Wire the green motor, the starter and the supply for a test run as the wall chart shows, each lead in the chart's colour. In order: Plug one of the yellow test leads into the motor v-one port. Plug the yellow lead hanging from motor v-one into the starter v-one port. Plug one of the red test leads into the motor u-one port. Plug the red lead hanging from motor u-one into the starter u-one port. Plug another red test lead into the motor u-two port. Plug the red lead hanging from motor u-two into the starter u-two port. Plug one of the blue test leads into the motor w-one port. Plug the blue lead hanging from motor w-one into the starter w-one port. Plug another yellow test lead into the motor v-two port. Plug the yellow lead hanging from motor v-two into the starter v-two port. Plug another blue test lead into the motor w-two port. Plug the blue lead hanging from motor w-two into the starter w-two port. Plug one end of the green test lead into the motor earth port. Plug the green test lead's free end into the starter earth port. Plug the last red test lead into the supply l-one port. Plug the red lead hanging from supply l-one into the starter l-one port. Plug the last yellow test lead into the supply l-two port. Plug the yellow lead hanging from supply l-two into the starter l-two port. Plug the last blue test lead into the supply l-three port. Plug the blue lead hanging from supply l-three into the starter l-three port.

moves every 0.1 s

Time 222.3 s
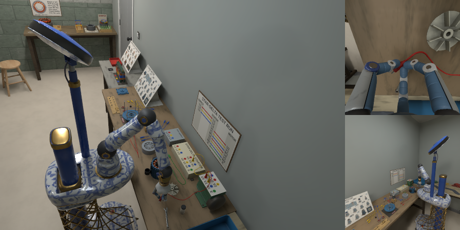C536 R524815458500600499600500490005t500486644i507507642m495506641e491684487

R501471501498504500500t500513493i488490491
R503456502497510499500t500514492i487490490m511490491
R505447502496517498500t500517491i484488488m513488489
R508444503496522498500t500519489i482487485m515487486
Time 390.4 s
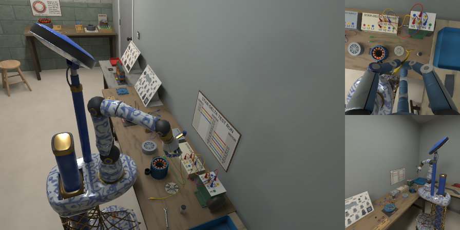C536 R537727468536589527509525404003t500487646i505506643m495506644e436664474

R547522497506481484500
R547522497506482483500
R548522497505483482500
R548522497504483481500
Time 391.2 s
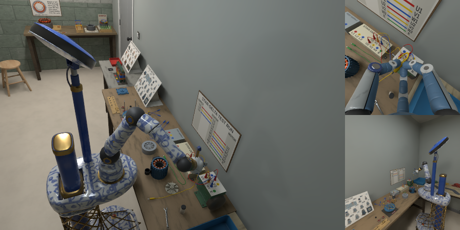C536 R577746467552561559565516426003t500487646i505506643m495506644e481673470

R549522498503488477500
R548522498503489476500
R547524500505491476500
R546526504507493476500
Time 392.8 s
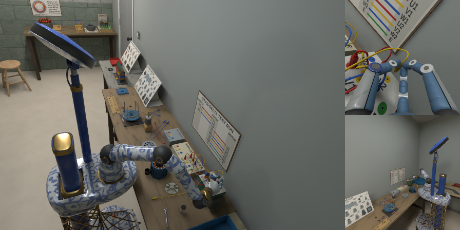C536 R610776472563513577578484439004t500487646i505506644m494506644e516715452

R498514497t500520489i482487486m519486485
R498510499t500522487i480485483m522484482
R499507499t500525485i477484480m524483479
hold
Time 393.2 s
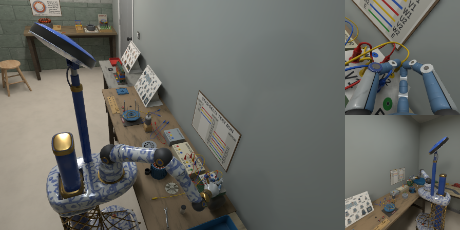C536 R610781471562513577578486439003t500487646i505506644m495506644e517717451

Rt500522487i479485483m521484482
Rt500518490i485488488m516487487
hold
hold
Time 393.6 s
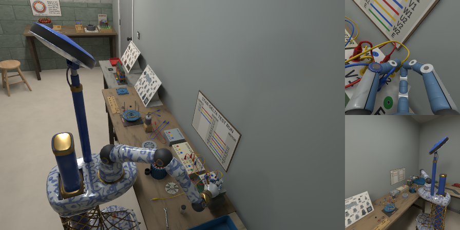C536 R610781471562513577578486439003t500487646i505506644m494506644e517718451

hold
hold
R501502501498499499500
R503503502
R503503502
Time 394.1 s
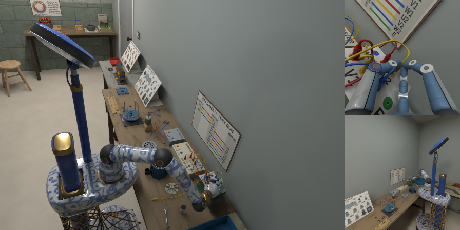C536 R610782472562514577579484440003t500487646i505506644m494506644e517718451

R502503501499500500500
Rt500520488i482487485m519486484
R502503500t500523487i479485483m522484482
R501503500t500523486i479485482
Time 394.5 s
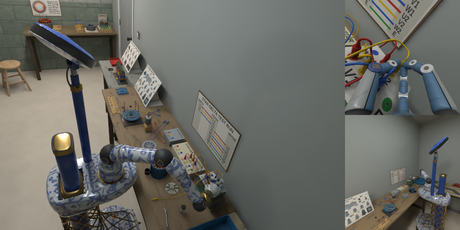C536 R611782472562515577579484440003t500487646i505506644m495506644e517719452

R501504500i478484481m523484481
R501504500t500524485i477484480m523483480
Ri477483479m524483479
hold
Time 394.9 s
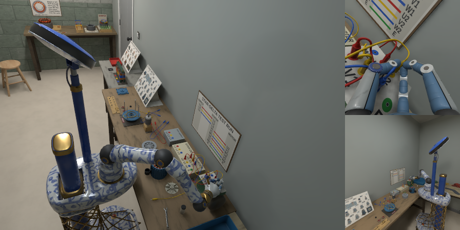C536 R611783472562514577579484440003t500487646i505506644m495506644e518719452

hold
hold
hold
R499503499497500502500t500526483i474482476m526482476
R497502497495500504500t500527482m526481475
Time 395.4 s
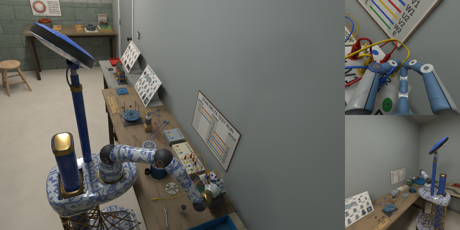C536 R611783472561516577579484441003t500488646i505506644m495506644e517718452

R496504496493501506500
R495505495493501506500
R496507495495500504500m526481475
R498508496496500503500t500526484m525481476
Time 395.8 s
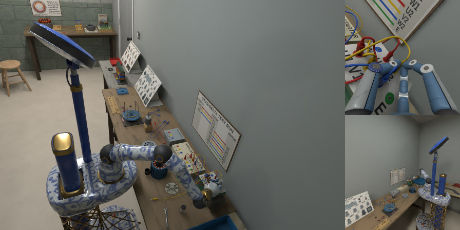C536 R609783471561525575580484442003t500488646i505506644m495507644e516714454

Rt500522487i479485482m521483481
Rt500518490i483487487m517485486
Rt500514493i487489491m512488490
R500505499t500509496i492492495m507491494
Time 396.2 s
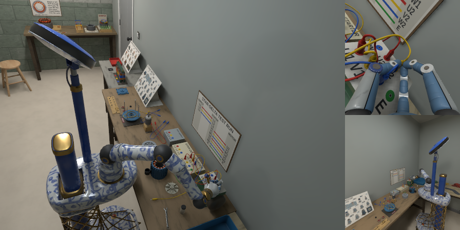C536 R609784471560527575580484442003t500489645i506506644m496507644e516714454

Rt500507497i494494496m505493496
R500502500t500504498i497496498m501495498
R500499500498500502500t500499499i503500500m495499500
R501497501489499507500t500494501i508503502m490502502
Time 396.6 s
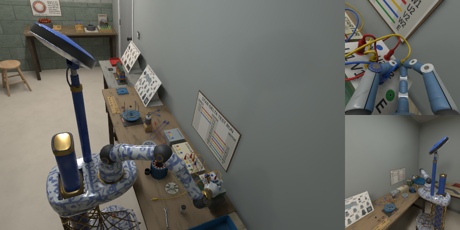C536 R609784470560528575580484441004t500488646i507506645m494506645e516713455

R501495502480498512500i509503502m490503502
R501493503475498515500t500495501i508503502
R501493503473498516500m497502501
R502492502473498517500t500499500i501500500
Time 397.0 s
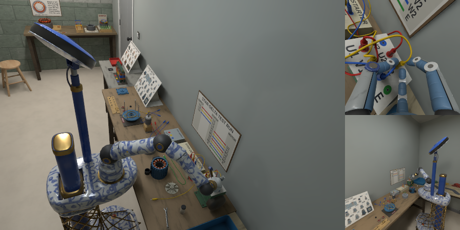C536 R609783471549562562585483449021t500481647i516510647m484509647e514705466

R503492502473497517500t500501500
R503494502474497517500
R503495503474497517500
R504494503474497518500i499500500
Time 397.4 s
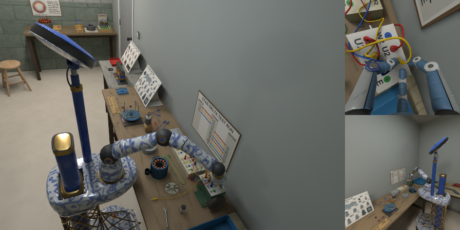C536 R609781472528589535590488459021t500482647i516509647m484509647e517708478

R504494503476497517500
R502498502485498511500
R500500501494499504500
hold
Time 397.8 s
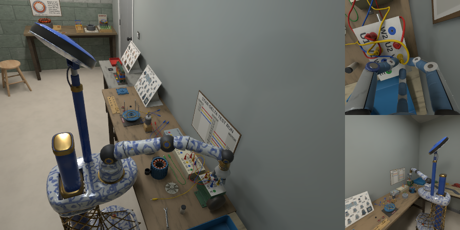C536 R610780472512598514593494464020t500482647i516509647m484509647e522720480

hold
Rt500503500i497498500m503498500
Rt500506500i495497500m505497500
hold
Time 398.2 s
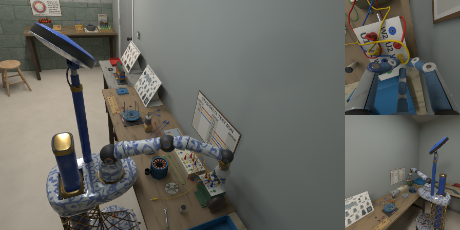C536 R609780472512598514593494464015t500485647i513508647m486508647e522720480

Rt500505500i495497500m505497500
Rt500507496i491495495m509495495
Rt500502500i498499500m502498500
hold
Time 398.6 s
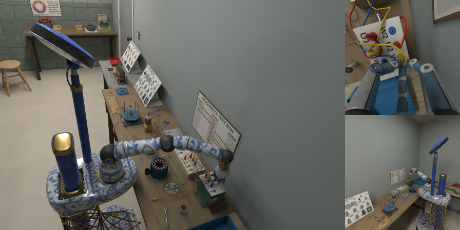C536 R609780472512598514593494464004t500490646i509506647m492504646e522720480

R498500502t500502499i497497498m501499499
R496501503t500508496i490493494m509495495
R497504503t500509496i489493494m510495495
R499507502t500507497i491494495m506497497
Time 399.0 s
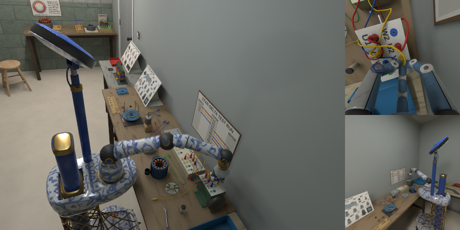C536 R608780473512598514593494464000t500491646i508506646m496502644e521718482

R500510500t500505497i493494496
R501513500t500504498i494495497m501499499
R501515500t500503499i496495498m500500501
R501517500t500504498i493494496m501499500
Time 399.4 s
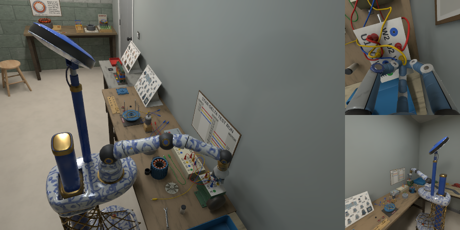C536 R608781473513598514593493464000t500491646i508507646m498502642e521718482

R501516501t500507497i490492494m503498499
hold
Rt500508496i488490493m505496498
R501515501t500510495i486490491m506496497
hold
Ri486489491m507495497
R500516501i485489491
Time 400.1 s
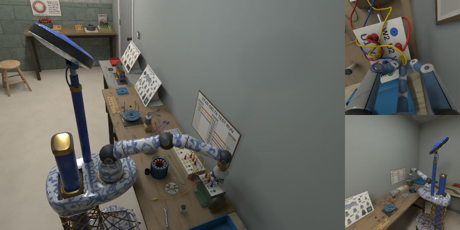C536 R608782473513598514593493464000t500492645i508507646m498502641e521718482

R499517500t500511495m508495496
R501517500
R503517500t500509495m507495496
R504517501t500508496i486489491m506495497
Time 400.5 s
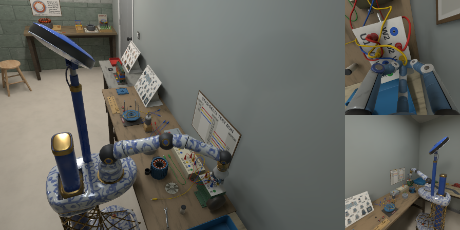C536 R609783473513598514593493464000t500493645i508508646m499502641e521718482

R504515503i487490492m505496497
R501513504t500507497m505496498
R499513505
R499512503t500508496
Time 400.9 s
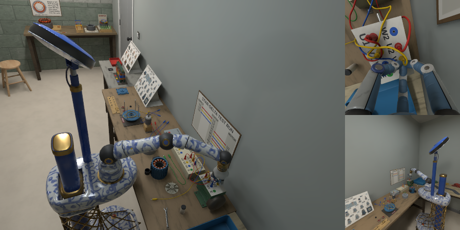C536 R608783473513598514593493464000t500493645i508508646m499502642e521718482

R500511502
R501511501t500506497
Ri488490493m504496498
hold
Rt500505498i489490494m503496499
R501510502i489491494m503497499
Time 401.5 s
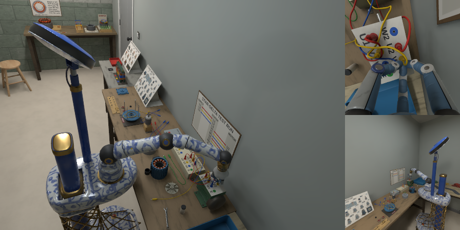C536 R608783473513598514593493464000t500493645i508508646m499502642e521718482

R501505501t500500499i494494496m498500501
R500498500t500491501i504499499m489505504
R499485500t500485502i511503500m482509505
R496471499500501500500t500485502i512504501m483509504e496491501
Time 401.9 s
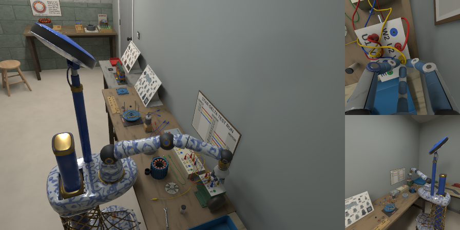C536 R608779473512598514593494464017t500482646i514509646m487508646e521718481

R486461496501505501500t500489501i509504501m490505502
R474459494503508503500t500496500i504502500
R459468493504511506500t500501500
R449479493505513509500t500502500
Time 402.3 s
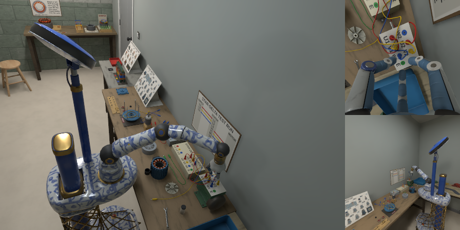C536 R596764470509598517588500452030t500477647i520512646m481511647e514704485

R444491495503514510500
R442500494500514510500
R441508495498513509500e470472521
R442514494495512508500
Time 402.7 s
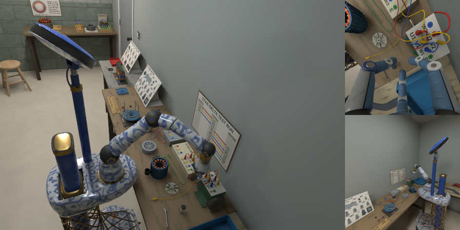C536 R572764468502599517576510436030t500477647i520512646m480511647e501688492

R444518494493511507500
R444520494492511506500
R444522495493512505500
R445525495493512504500
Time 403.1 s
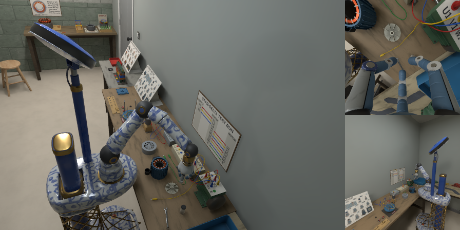C536 R552772465498600508565508424030t500477647i520512646m480511647e487679498

R448529495494513503500e476489510
R451533495495514501500e482493509
R453537496496515500500
R455540496497516499500
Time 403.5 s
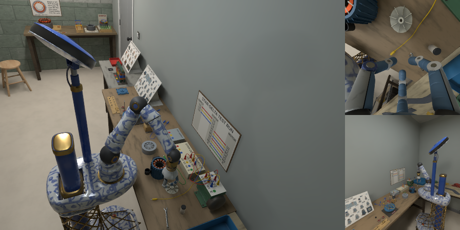C536 R528788463498600502545502411029t500477647i520512646m480511647e478675501

R460543496498516499500
R466544496498515499500
R478538497498511499500
R490529499499507499500
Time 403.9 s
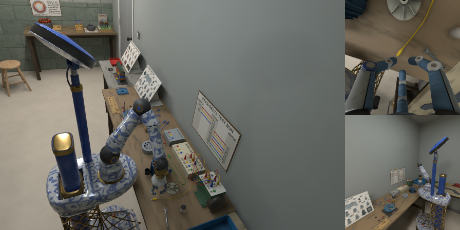C536 R517805461501600500528500404030t500477647i520512646m480511647e483677500

R498516500500504500500
R500506500
hold
hold
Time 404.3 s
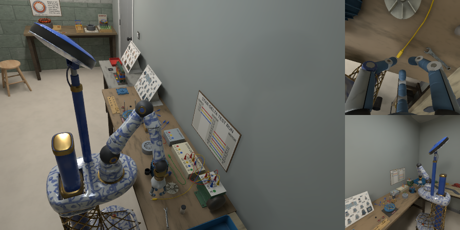C536 R517808462500600500525500403029t500477647i520512646m480511647e486679499

R500510500
R500520500
R500525499
R500525500
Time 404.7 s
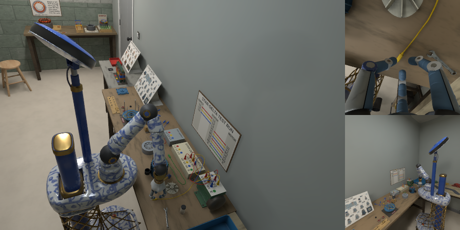C536 R517816461500600500525500403030t500477647i520512646m480511647e492683497

R500525500e521515493
R500524500
R500519500
R500514500
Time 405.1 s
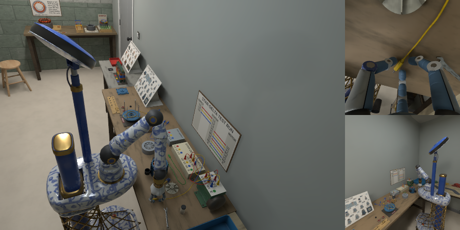C536 R517826461500600500525500403029t500477647i520512646m480511647e501689494

R500511500
R500510501
hold
R501510500t500502500i498498500m502498500
Rt500506498i492495497m508495497
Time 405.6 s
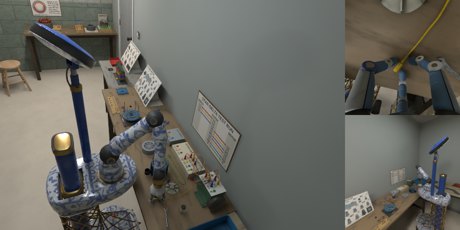C536 R517826461501600501525500403029t500478646i520512645m481511646e502690493

Rt500512495i485491493m515491493
R501510500t500517492i479488488m521487488
R501508499t500522489i477486483m524486482
R501507501t500520491i480488485m520487484
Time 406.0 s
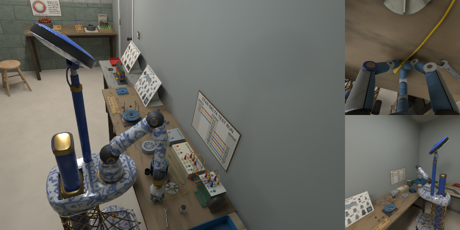C536 R516827463500600502525502403006t500485641i508506640m494506640e502690492

R501506501t500519491i482488486
hold
Rt500517492i482488487m516486487
Rt500516492i484488488m515487488
Rt500515493i485489489m514488489
Rt500514494i485489490m513488490
R501505498t500516492i484488488m515487488
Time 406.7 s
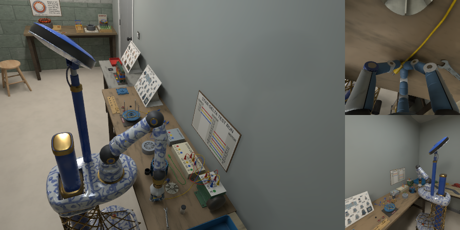C536 R516827463500600501525501403005t500487641i507506640m495507640e502690493

R501499499t500518491i481487486m517486486
R501492499t500519490i481487485m518486485
R501486499t500520489i480487485m519485484
R500481500t500516492i485490490m514488489
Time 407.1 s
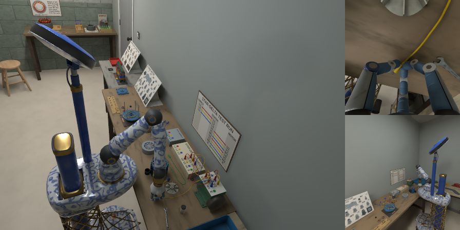C536 R516823463500600501525501403004t500487643i507506641m495507641e499688494

R500478500t500514493i488491492m511490491
R499478500t500516492i486490490m513488489
R499486500t500519490i482488487m516487487
R500495500t500521488i480486484m519485484
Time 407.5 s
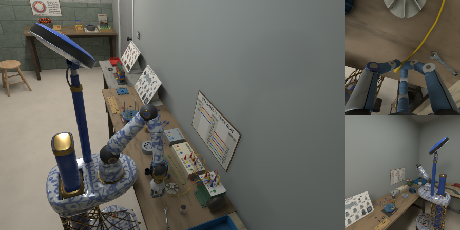C536 R516816463501600500525500403004t500487644i507506641m495507642e493683497

Ri481487485
Rt500516492i486490491m513488490
hold
Rt500515492i487490491m513489490e498495487
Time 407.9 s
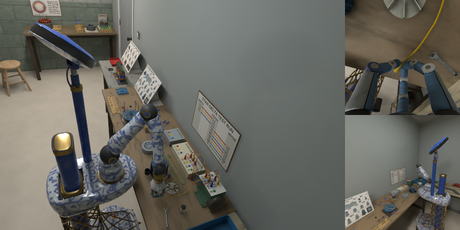C536 R516816463500600500525500403005t500487645i507506642m495507642e493683497

Rt500516492e496490473
Re494489468
R501499500e494491470
Re495494473
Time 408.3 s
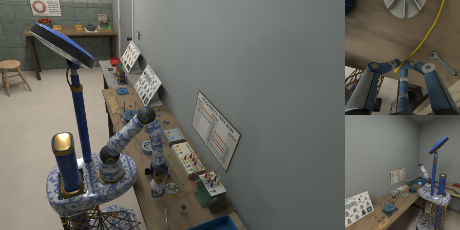C536 R516816463500600500525500403005t500487645i507506642m495507642e490679486

Re496495476
R501497500500499499500m513489491e493495479
R502485501500495499500e483489490
R505471501501492498500e472484499
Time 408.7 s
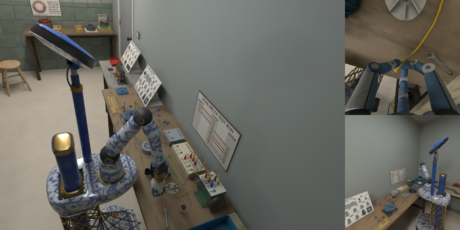C536 R517812463501600500529500404004t500487645i507506643m495507643e486676478

R513460501505491497500t500517491i485489490m514488489e466482496
R521454501510491497500t500519489i483488487m516487486e467485490
R527452501513492497500t500521487i480487484m519485483e474489487
R529452502515492497500t500522486i479486482m520485482
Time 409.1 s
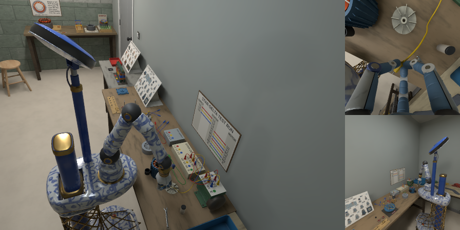C536 R526792464506599514541511409004t500487645i507506643m496507643e473669475

R531453503516493496500t500523486m520484482
R531454503517493495500
R531454506516493493500
R531455511514493490500
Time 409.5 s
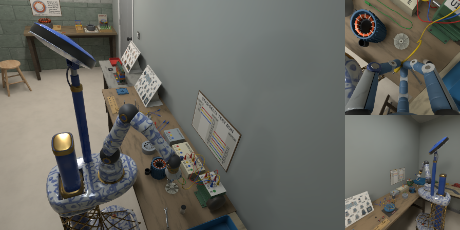C536 R539772466511593536552525418004t500487645i507506642m496507643e470668472

R529460521508493485500
R526467531502493480500
R521477539496494477500
R516485542491496475500
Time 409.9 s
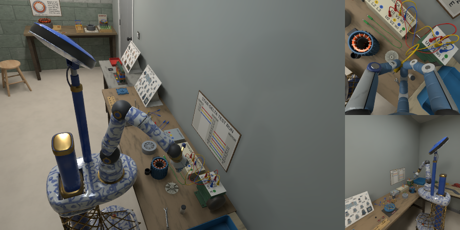C536 R548761477529588538563512424004t500487645i507506642m496507643e461666474

R512490541488497476500
R510492540487497477500
R510493541487498477500
R510494539487498477500
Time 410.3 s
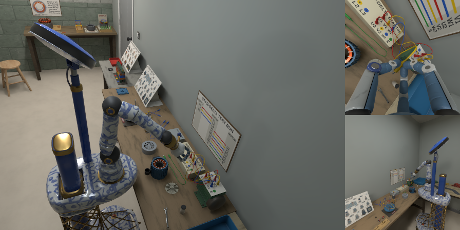C536 R555756496559577523564473428004t500487645i507506642m496507643e449664478

R507495532489499482500
R506496525492499486500
R506498522494498489500t500520489i482487486m517486485
R505500521494498491500t500517491i486489490m514488489
